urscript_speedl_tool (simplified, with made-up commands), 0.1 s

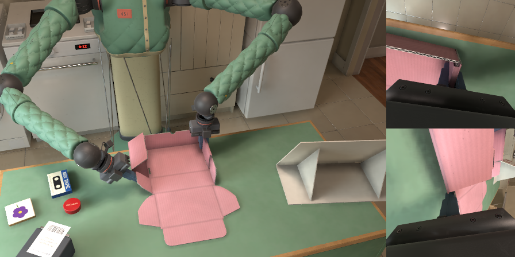R -176 1052 933, 71 69 15, 68 -72 14, 0. L 70 1064 1125, 0 100 0, 98 0 21, 9. Base. Camera 1092, 2 66 75, 100 -3 0

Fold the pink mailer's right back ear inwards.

right: speedl(in_tool([-0.002, 0.054, -0.002, 0.23, 0.03, -0.02]), a=5)
right: rq_move(255)
left: speedl(in_tool([-0.001, 0.006, -0.002, 0.00, 0.00, 0.00]), a=5)
left: rq_move(255)
set_base([0.000, 0.000, 0.00])
